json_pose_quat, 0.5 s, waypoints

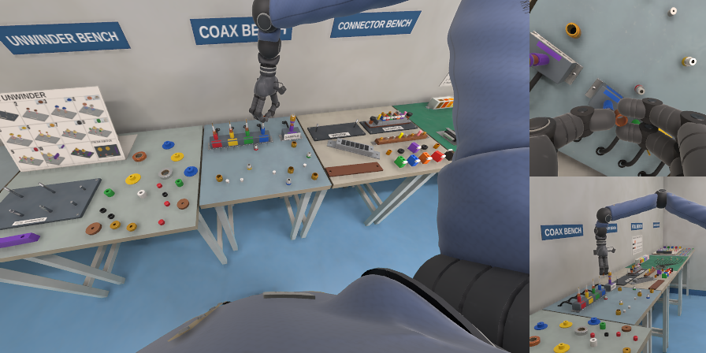R 811 -144 135, -6 7 -100, -57 82 9, 0, tips 0 -13 158, 15 9 160, -15 9 160. Base. Camera 133 -18 567, 63 -12 -77, -18 -98 0
{"arm": {"position": [0.811, -0.144, 0.135], "rotation": [0.018, 0.297, -0.954, -0.042], "gripper": 0.000, "thumb": [0.000, -0.013, 0.158], "index": [0.015, 0.009, 0.160], "middle": [-0.015, 0.009, 0.160]}, "base": [0.000, 0.000, 0.000]}

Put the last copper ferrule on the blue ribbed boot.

{"arm": {"position": [0.833, -0.128, 0.146], "rotation": [0.019, 0.389, -0.920, -0.044], "thumb": [0.000, -0.010, 0.156], "index": [0.015, 0.007, 0.158], "middle": [-0.015, 0.006, 0.158]}}
